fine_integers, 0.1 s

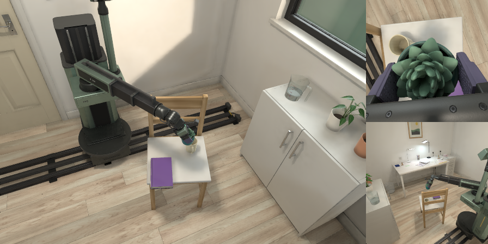R 650 438 758, 12 50 -86, 97 -24 0, 82. Base. Camera 1473 -25 1870, -61 31 -73, 40 91 6
65019,43816,75769,-21694,-16909,-5938,8216,0,0,0

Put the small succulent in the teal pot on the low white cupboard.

65038,43835,78596,-21679,-16894,-5968,7221,2,-3,0
